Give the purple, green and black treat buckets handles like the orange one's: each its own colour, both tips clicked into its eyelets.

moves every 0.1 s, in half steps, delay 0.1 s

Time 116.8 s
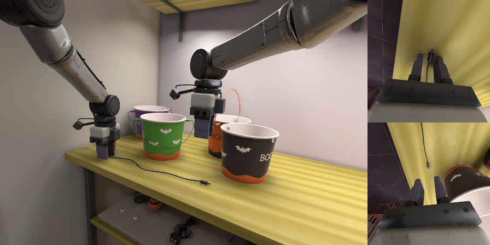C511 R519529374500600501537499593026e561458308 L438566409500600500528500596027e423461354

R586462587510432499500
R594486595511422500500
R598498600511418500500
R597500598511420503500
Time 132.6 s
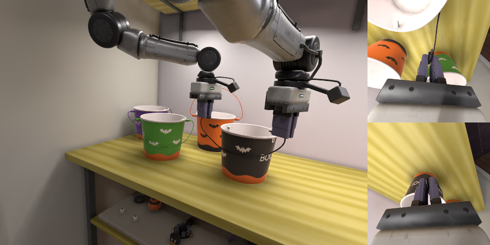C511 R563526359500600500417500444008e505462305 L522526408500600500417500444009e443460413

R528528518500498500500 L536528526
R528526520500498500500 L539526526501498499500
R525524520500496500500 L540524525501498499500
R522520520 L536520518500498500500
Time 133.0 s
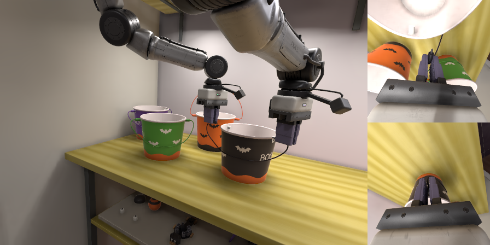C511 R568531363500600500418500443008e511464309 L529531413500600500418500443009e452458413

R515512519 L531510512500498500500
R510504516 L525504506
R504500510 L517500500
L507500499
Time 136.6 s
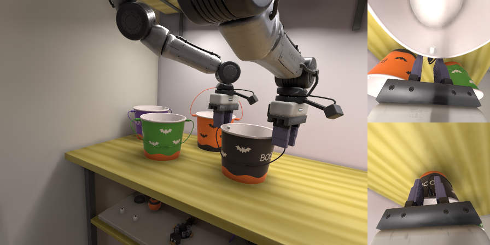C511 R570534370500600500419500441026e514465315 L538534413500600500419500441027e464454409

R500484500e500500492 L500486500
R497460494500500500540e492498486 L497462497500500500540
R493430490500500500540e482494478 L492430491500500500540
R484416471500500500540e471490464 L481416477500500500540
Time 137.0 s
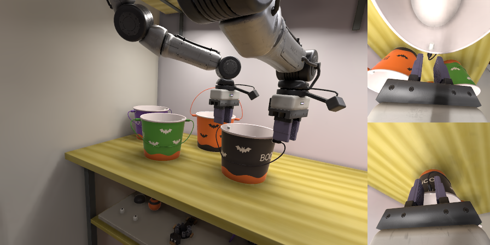C511 R570529369500600500419500441026e514465313 L538529413500600500419500441027e462454411

R474420447500500500540e461484448 L467418457500500500540
R468440431500500500540e456480440 L457440444500500500540
R469466433499500501540e462478445 L459468445499500501540
R478486451499500501540e473484460 L471488461499500501540
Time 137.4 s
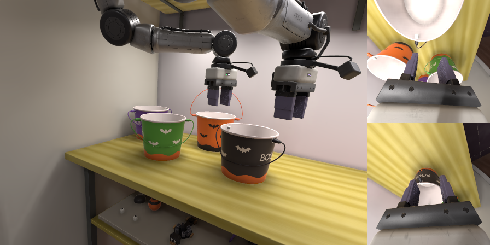C511 R565514358500600500419501441051e506462304 L531514404501600500419501441050e451458412

R488496473500500500538 L485496478500500500539
R495500489 L493500490
L497500497
hold
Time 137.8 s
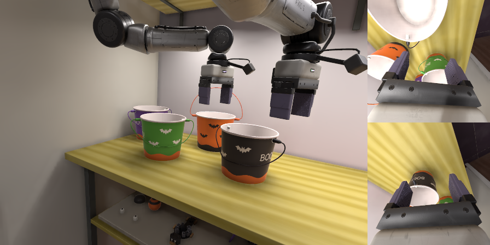C511 R563513353500600500419500441087e502459298 L528513400501600500419500441086e447460410

hold
hold
hold
hold
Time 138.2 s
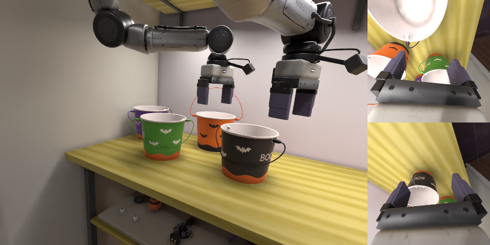C511 R563513353500600500419500441094e502459298 L528513400501600500419500441094e447460410

hold
hold
hold
hold
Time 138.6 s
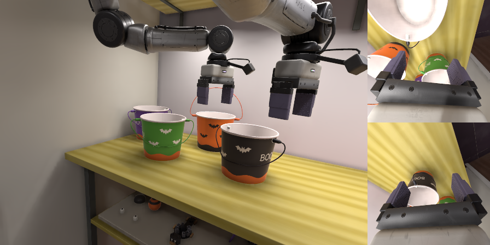C511 R563513353500600500419500441094e502459298 L528513400501600500419500441094e447460410

done
